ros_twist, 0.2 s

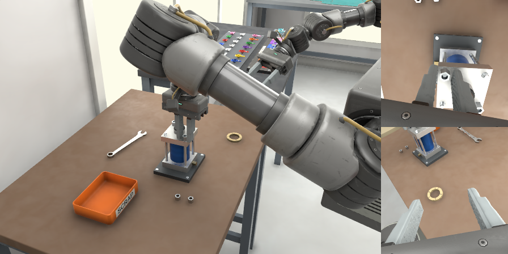R 513 -226 156, 22 84 -50, 97 -26 0, 66. L 513 150 131, 0 0 -100, 99 12 0, 21. Base. Camera -3 776 658, 53 -67 -53, -78 -62 0

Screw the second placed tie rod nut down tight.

right_twist: {linear: {x: 0.000, y: 0.000, z: 0.000}, angular: {x: 0.00, y: 0.00, z: 0.00}}
right_gripper: {position: 0.066}
left_twist: {linear: {x: 0.001, y: 0.000, z: 0.004}, angular: {x: 0.00, y: 0.00, z: 0.00}}
left_gripper: {position: 0.000}
cmd_vel: {linear: {x: 0.000, y: 0.000}, angular: {z: 0.00}}
